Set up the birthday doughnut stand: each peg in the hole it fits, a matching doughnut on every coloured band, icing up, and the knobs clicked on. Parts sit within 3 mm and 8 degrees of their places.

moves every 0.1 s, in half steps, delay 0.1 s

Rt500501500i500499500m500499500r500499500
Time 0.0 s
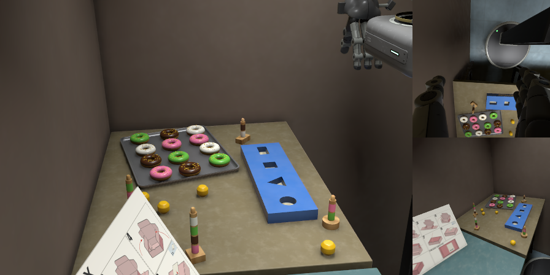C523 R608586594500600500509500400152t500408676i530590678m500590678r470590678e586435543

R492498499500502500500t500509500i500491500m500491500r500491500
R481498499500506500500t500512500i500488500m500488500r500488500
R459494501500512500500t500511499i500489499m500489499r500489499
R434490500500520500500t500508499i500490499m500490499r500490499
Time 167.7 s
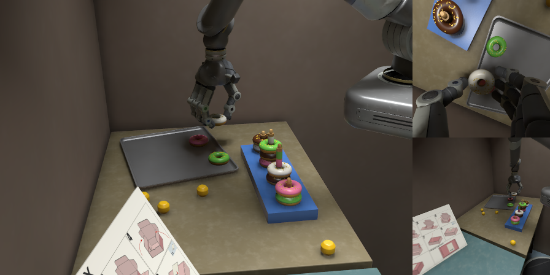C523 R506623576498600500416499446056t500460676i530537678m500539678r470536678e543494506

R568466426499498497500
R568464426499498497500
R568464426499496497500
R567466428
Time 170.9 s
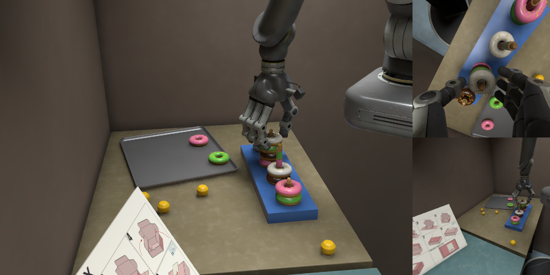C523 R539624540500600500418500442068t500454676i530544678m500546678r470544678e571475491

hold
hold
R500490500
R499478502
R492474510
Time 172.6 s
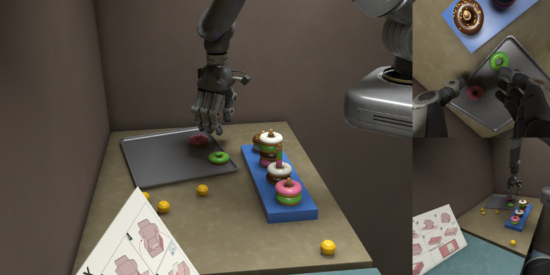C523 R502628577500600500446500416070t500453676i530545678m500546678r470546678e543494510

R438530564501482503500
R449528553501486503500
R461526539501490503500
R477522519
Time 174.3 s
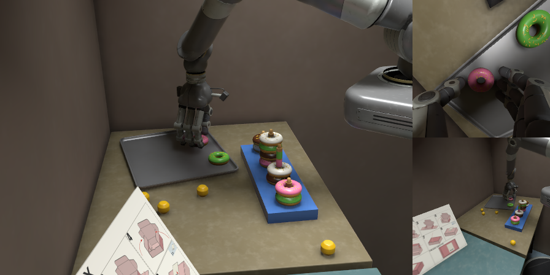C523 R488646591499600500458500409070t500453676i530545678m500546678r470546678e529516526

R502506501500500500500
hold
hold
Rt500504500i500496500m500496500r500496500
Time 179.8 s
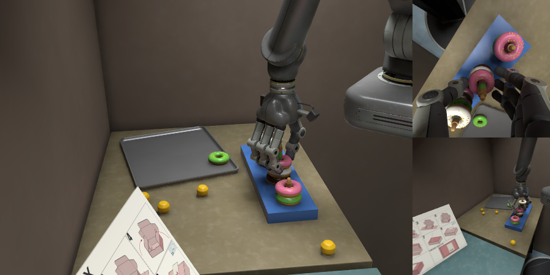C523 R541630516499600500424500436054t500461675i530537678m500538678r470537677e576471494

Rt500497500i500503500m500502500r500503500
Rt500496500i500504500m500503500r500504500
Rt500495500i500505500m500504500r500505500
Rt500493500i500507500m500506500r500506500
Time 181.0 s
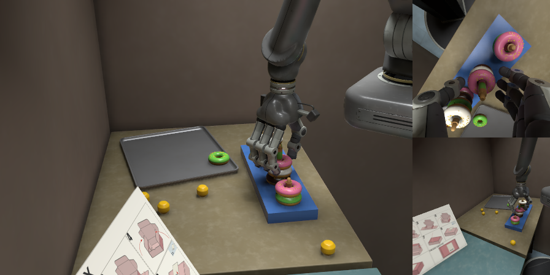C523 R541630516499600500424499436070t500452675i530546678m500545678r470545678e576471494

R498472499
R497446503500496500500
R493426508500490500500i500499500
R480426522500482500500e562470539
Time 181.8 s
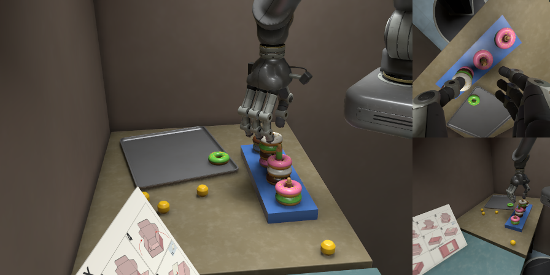C523 R532610527500600499440499420070t500452675i530546678m500545678r470545678e586466498

R434540571502462501500e392558464
R436548570502462501500e394562486
R439552568499462502500e401556517
R439556568499464502500e410554538
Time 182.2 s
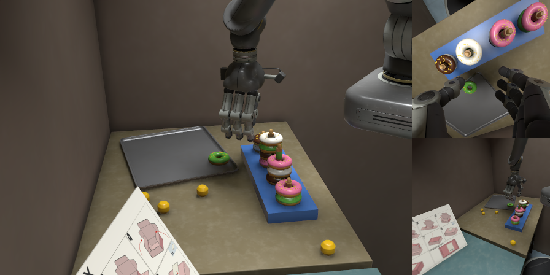C523 R518619542501600499466500406070t500452675i530546678m500545678r470545678e562480496

R440558567501464503500e418554545
R448558557501468503500e430552546
R458554546501476503500
R474542528501486503500
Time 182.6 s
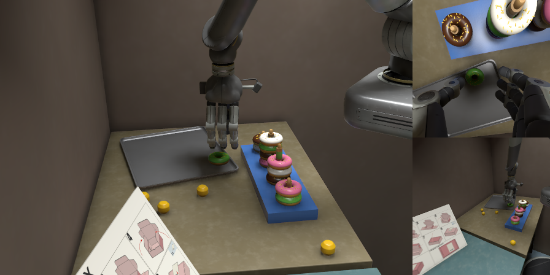C523 R506632556501600499491499400070t500452675i530546678m500545678r470545678e546492505

R489528513
R497514503
hold
R500500500
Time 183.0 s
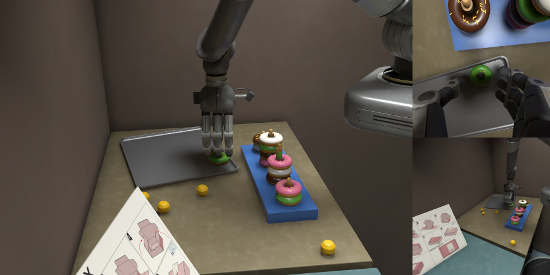C523 R503638559500600499495499400070t500452675i530546678m500545678r470545678e543495507

hold
hold
hold
R500508500500498500500
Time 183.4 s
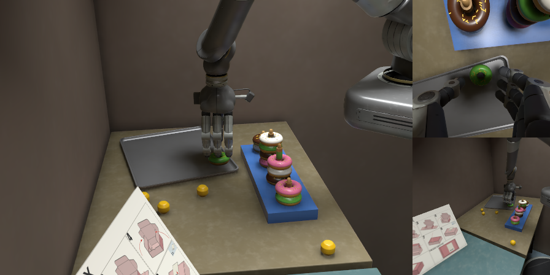C523 R503638559500600500495500400070t500452675i530546678m500545678r470545678e543494507

R500518500500494500500
R499530502
R500538500500496500500
R500534500
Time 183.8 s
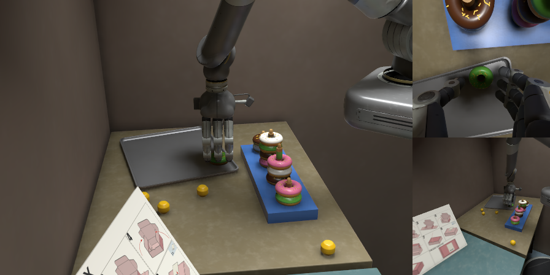C523 R503643559500600500498500400070t500452675i530546678m500545678r470545678e541497508

R500522500
R500512500
hold
R500502500
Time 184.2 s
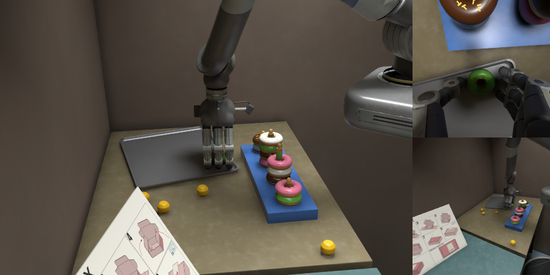C523 R503647559500600500498500400070t500452675i530546678m500545678r470545678e538500509

Rt500504501i500496500m500496500r500496500
Rt500505501i500495500m500495500r500495500
Rt500505500i500495500m500495500r500495500
Rt500505500i500495500m500495500r500495500
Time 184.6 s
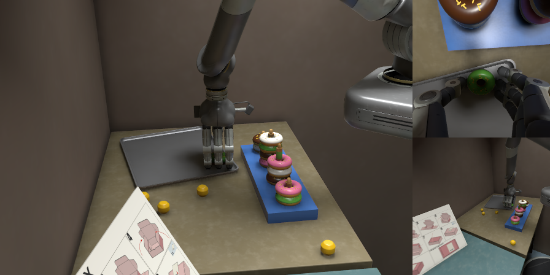C523 R503648559500600500498500400062t500456676i530542678m500542678r470541678e538500510

Rt500505500i500495500m500495500r500495500
Rt500503500i500498500m500498500r500498500
Rt500503499i500499499r500499499
Rt500504499i500498499m500497499r500498499
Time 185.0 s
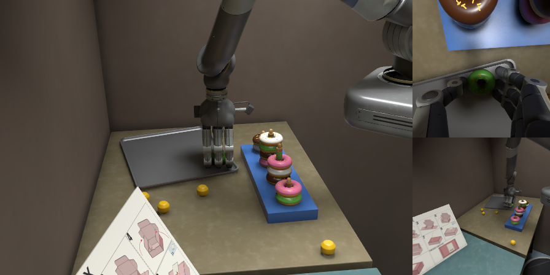C523 R503648559500600500498500400057t500459676i530538678m500539678r470538678e538500510

hold
hold
R500488500m500496500
R503474499
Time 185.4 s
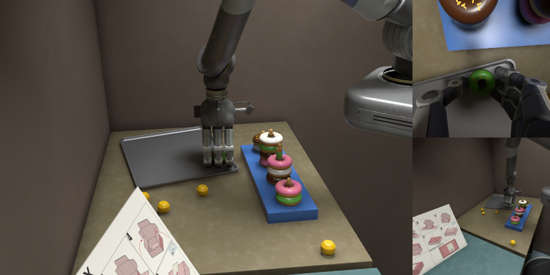C523 R503647559500600500498500400056t500460676i530537678m500539678r470536678e539500509

R507452494500502500500
R512436485500506500500
R526426472500514500500
R541426456500518500500
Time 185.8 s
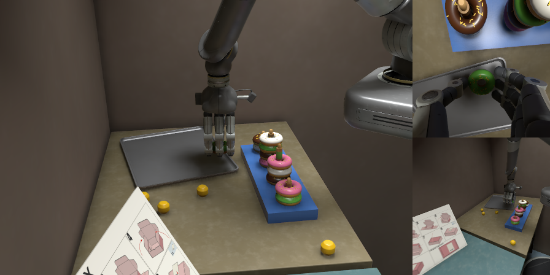C523 R505636556499600500495500400055t500460676i530537678m500539678r470536678e544494506

R550432444500522500500
R556442438499524497500
R560450435499524497500
R561456432501524498500t500503500i500499500r500499500
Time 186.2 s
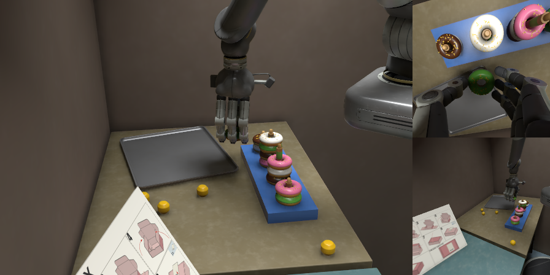C523 R518620542499600499476499403055t500460676i530537678m500538678r470536678e565477495

R564460430501524498500e595450488
R565462429499524497500e602444520
R563466432498524499500i500499500m500496499e600448541
R560472435500522500500r500499500e594456552
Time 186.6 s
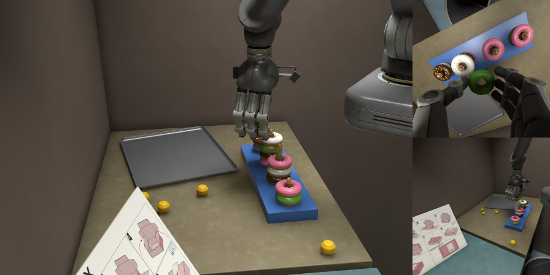C523 R530612528499600500460499408054t500461676i530536678m500538678r470536678e582469495

R552482445501516498500t500503500e571472543
R538494457499510497500
R521508474499506497500
R508518490
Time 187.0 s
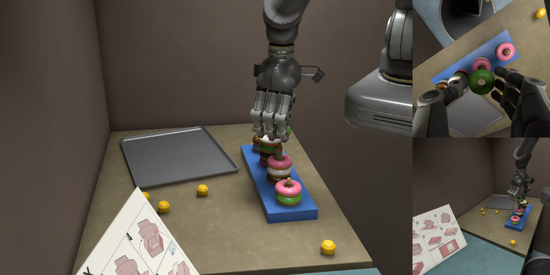C523 R540610516499600500450499413053t500461676i530535678m500538678r470535678e598462503

R503514499
hold
hold
hold
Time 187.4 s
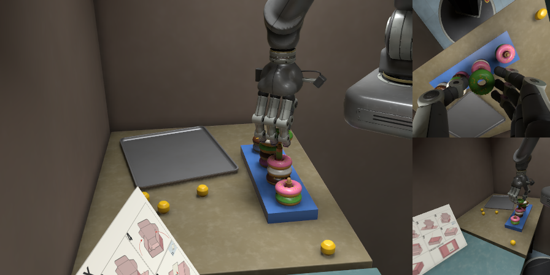C523 R541612516500600500450500413053t500462676i530535678m500538678r470535678e596463502

hold
hold
R500510500
R500524500
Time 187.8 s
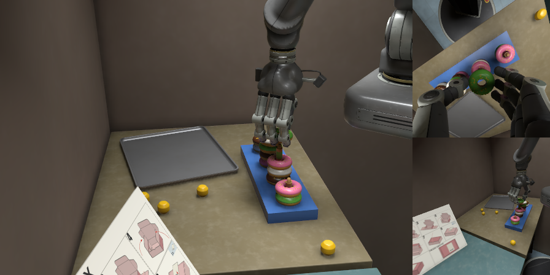C523 R541613516500600500450499413053t500462676i530535678m500538678r470535678e595463501

R500538500
R502546501
R501540503
R499528502
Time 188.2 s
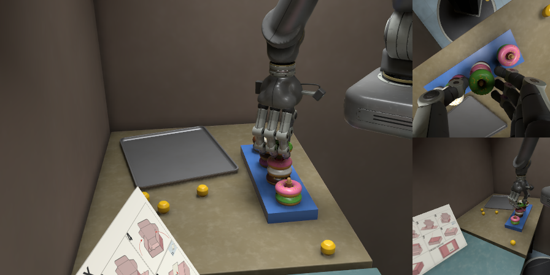C523 R541622516500600500450500413053t500462676i530535678m500538678r470535678e586467496

R500518500
R502510501i500499500
Rt500501500m500499500
Rt500499500i500501500m500501500r500501500
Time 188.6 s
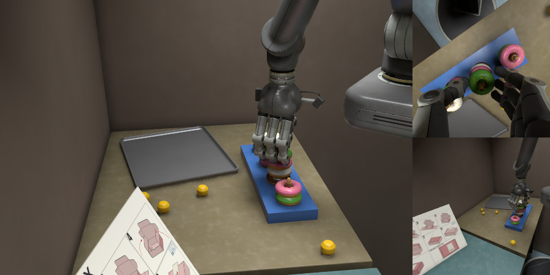C523 R541625516500600500450500413053t500462676i530535678m500538678r470535678e582468495

Rt500498500i500503500m500502500r500503500
Rt500496500i500505500m500504500r500504500
Rt500495500i500505500m500505500r500505500
Rt500492500i500508500m500507500r500508500
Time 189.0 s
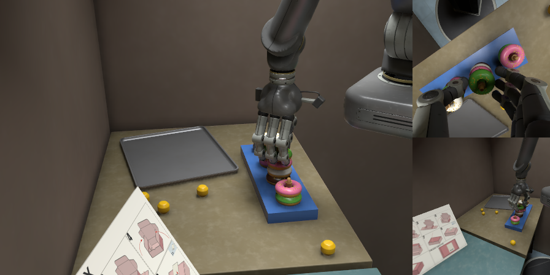C523 R541624516500600500450500413059t500459676i530539678m500542678r470538678e583468495

Rm500504500
hold
hold
Rr500502501
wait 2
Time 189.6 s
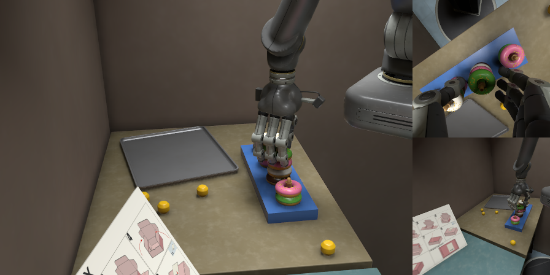C523 R541624516500600500450500413069t500453676i530545678m500545678r470545678e583468495

R500488500
R501474498
R505458487500496500500
R507450472500492500500t500504500i500496501m500496500r500496500
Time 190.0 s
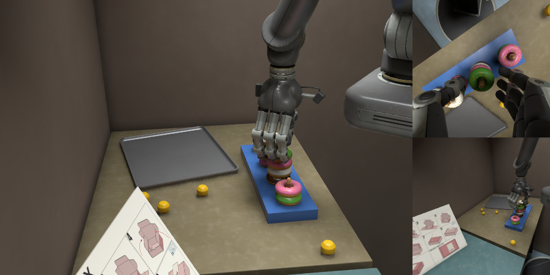C523 R541619515499600499451499413070t500452676i530545678m500545678r470546678e589465497

R515464446500484500500t500512500i500488501m500488500r500488500
R523486419500476500500t500512500m500488500r500488500
R525508404500470500500t500507500i500495500m500494500r500493500
R526522401500468500500t500504499i500498499m500498499r500497499
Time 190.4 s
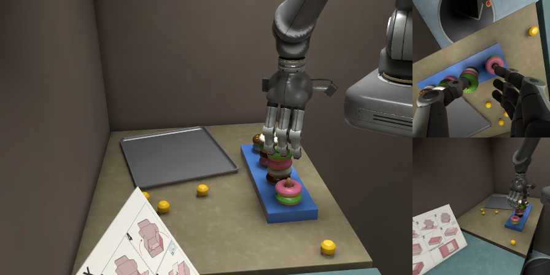C523 R545615499499600499466499406049t500462676i530535678m500535678r470535679e599463497

R526532401498468499500t500504500i500497500m500496500r500496500
R527538403498470499500t500503500i500498500m500498500r500498500
R526540405498470499500t500503500i500498500m500498500r500498500e481520454
R525542403496468499500e475522460
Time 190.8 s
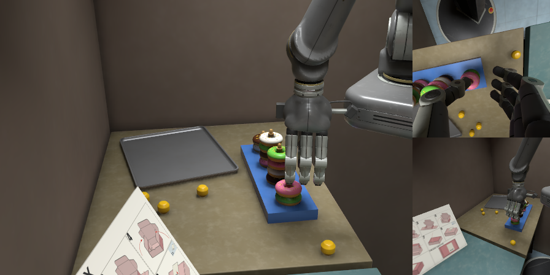C523 R550622480500600500487500401044t500465676i530533678m500533678r470533678e598466488

R525544404496468500500t500504499i500497499m500498499r500497499e475526454
R524546406496470500500t500502500i500499500m500499500r500498500
R524546417496474499500t500503500i500498500m500498500r500498500
R518544432498480499500t500499500i500500501m500499500r500500501
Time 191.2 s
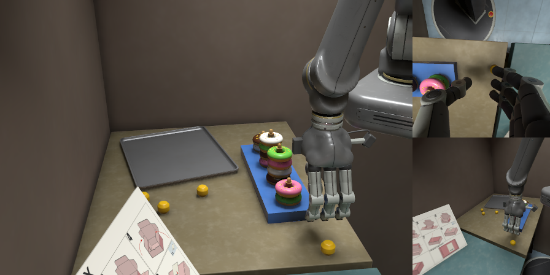C523 R556633458500600499512499401040t500468676i530531678m500531678r470531678e593474473

R511534455498488499500r500501500
R507524477r500501500
R502514494r500500499
R498504499497500501500
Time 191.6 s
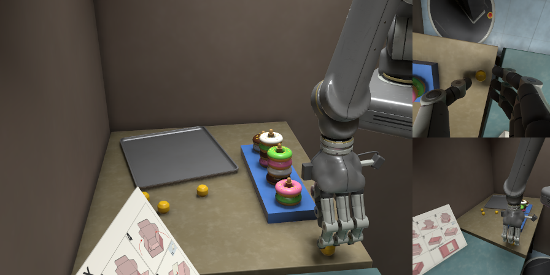C523 R557639451500600499517499402041t500467676i530531679m500531678r470532678e591478467

hold
hold
hold
R500508500
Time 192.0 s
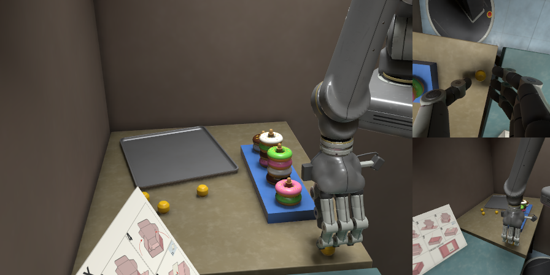C523 R557639451500600498517498402041t500467676i530531679m500531678r470531678e590478468

R500518500498500499500
R497532501
R497538501
R500532500
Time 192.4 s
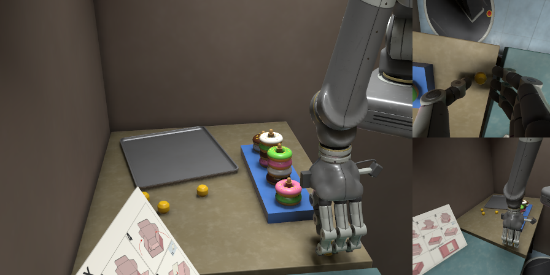C523 R557645451500600497517497402041t500467676i530531679m500531678r470531678e584482465

R500522500
R500512500
R500506500
hold
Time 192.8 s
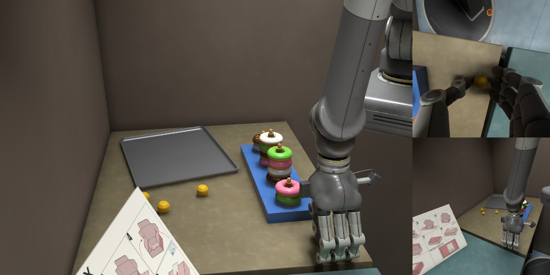C523 R557648451500600497517497402041t500467675i530531679m500531678r470531678e581484465

Rr500500501
Rt500500501
Rt500503501i500495500m500497501r500497501
Rt500511501i500487500m500489501r500488500
Rt500512500m500489500r500487499
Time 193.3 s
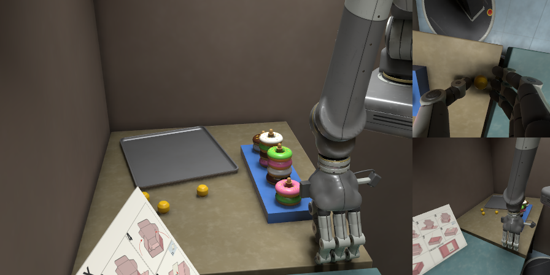C523 R557648451500600498517498402039t500467676i530529679m500530678r470530679e581484464

Rt500512500i500493500m500494500r500494500
Rt500503500i500496500r500495500
R501504498t500503499i500498499m500497499r500500499
Rt500505498i500497499m500494498r500498499
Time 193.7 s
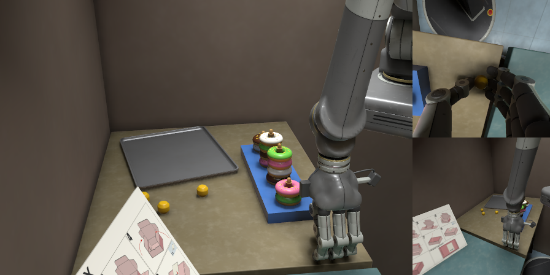C523 R557648451500600498517498402026t500474677i530519679m500524679r470520678e581484464

Rt500507497i500497498
Ri500497499m500493498r500498499
Rt500507498
Rr500498500
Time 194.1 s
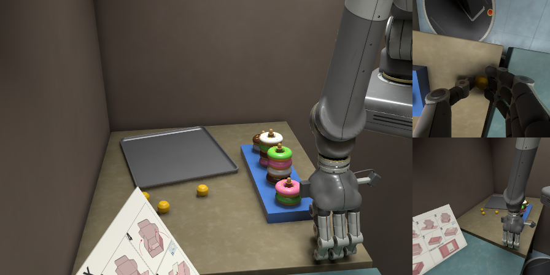C523 R557648451500600498517498402025t500475675i530516677m500523678r470518677e581484464

hold
hold
R501490498
R500478500
R496462516500496500500
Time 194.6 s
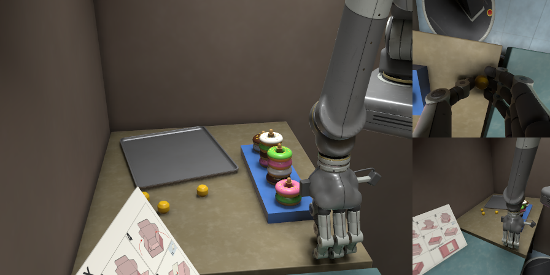C523 R557646451500600497517497402025t500476676i530515677m500524679r470517677e583483465

R489452534500488500500
R481446555498478499500
R473444573501472498500e503456574
R470446583500468500500e505460575
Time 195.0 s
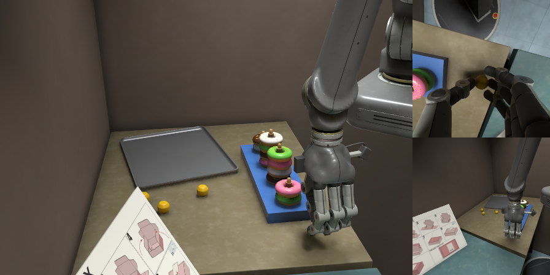C523 R554636460501600496529496404024t500476676i530515677m500524679r470517677e586476473

R471450585500468500500e508466572
R470454587502468501500e515472562
R470458587502468501500e517478550
R473466580503470499500e513484539
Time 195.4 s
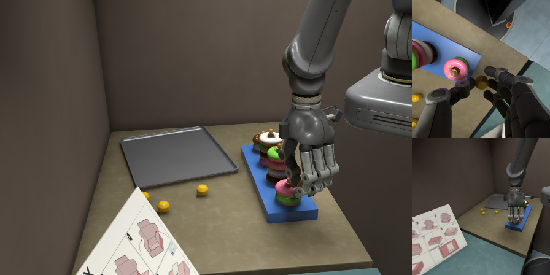C523 R546624482501600496555496416024t500476676i530515677m500524679r470517677e589467493

R476478566503476499500e504492523
R483496543502486501500e494500504
R491510522e487506495
R496510509
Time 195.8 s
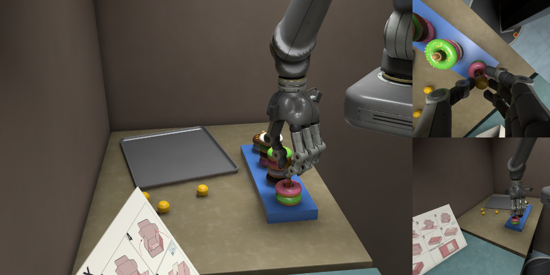C523 R543622492502600497564496423024t500476676i530515677m500524679r470517677e589465496

hold
hold
hold
hold
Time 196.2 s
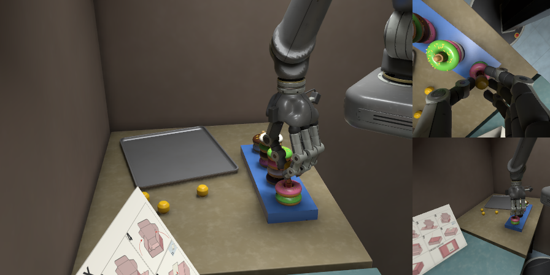C523 R543623492502600497564497423024t500476676i530515677m500524679r470517677e588466496

R497508501502500501500t500505499m500491498
R496514500
R496518499
R498518499
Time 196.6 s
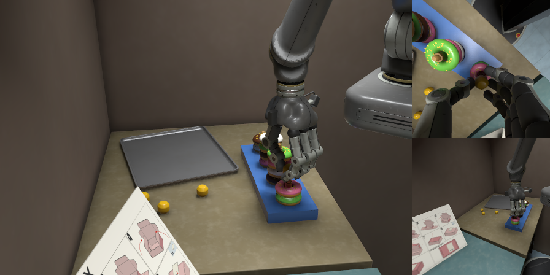C523 R542625492502600498564498423025t500475676i530515677m500523679r470517677e585468494

R499518502
R499516502t500504499m500493498
R500510500500498500500t500501499m500498499
R500504500t500499500i500501500m500501500r500501500
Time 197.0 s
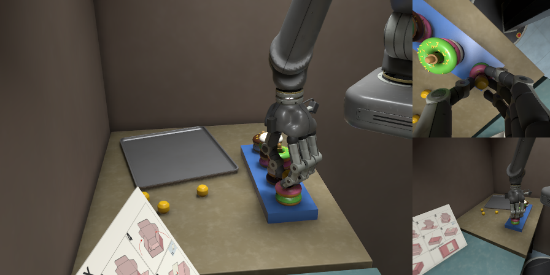C523 R542628492502600498564498424025t500475676i530515677m500524679r470517677e582469492

Rt500498500i500503500m500502500r500503500
R502502501t500496500i500504500m500503500r500504500
Rt500495500i500505500m500504500r500505500
Rt500495500i500510501m500504500r500508501
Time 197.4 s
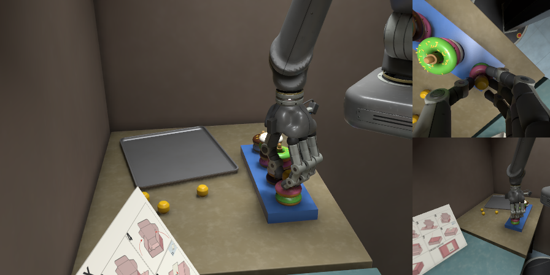C523 R542629493502600498565498424030t500473676i530518677m500526679r470520677e581469492

Rt500498500
Ri500507501m500500499r500505501
R500498500r500503500
R503494499
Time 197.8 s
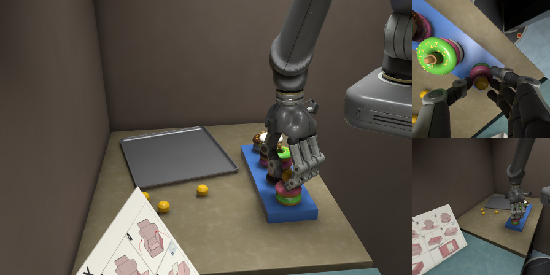C523 R542629493502600498565498424035t500470676i530527678m500528678r470527678e582469492

R503488499t500505500i500496500m500495500r500495500
R502482501i500495500m500495500r500495500
R501478503t500505500i500495500m500495500
R500482500t500505500i500495500m500495500r500495500
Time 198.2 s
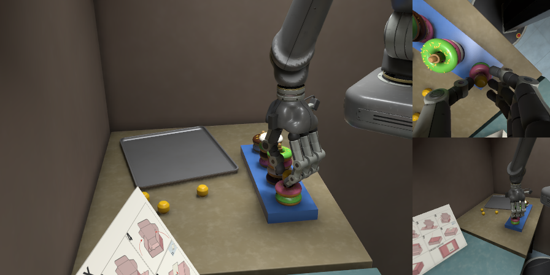C523 R543625493502600498565498424027t500474676i530523678m500524678r470523678e586467494

R498486499t500505500i500495500m500495500r500495500
R500490500t500505500i500495500m500495500r500495500
R500490500t500505500i500495500m500495500r500495500
R500492500t500505500i500495500m500495500r500495500
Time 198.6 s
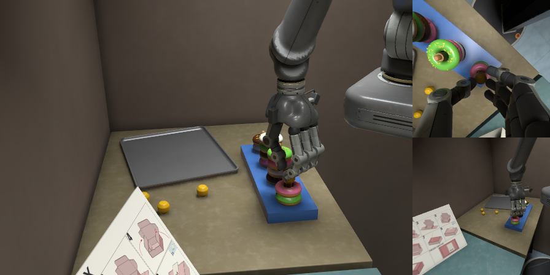C523 R543622492502600498565498424016t500479676i530518678m500518678r470518678e588466495

R500496500t500505500i500495500m500495500r500495500
R500498500t500505500i500495500m500495500r500495500
Rt500505500i500495500m500495500r500495500
Rt500505500i500495500m500495500r500495500
